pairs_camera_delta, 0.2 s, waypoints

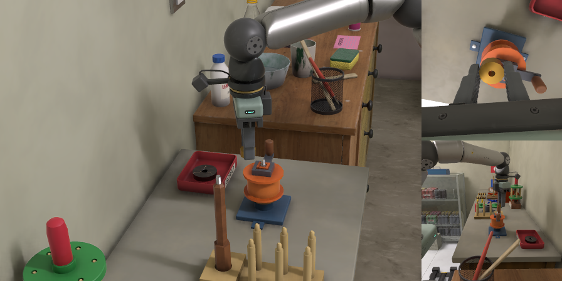R 73 16 1229, 5 88 48, -5 -48 88, 30. Camera 1518, -5 -88 -47

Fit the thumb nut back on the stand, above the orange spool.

position x=+22 y=-4 z=+13 rotation rx=-0.4 ry=-7.0 rz=-3.8 grip=-30
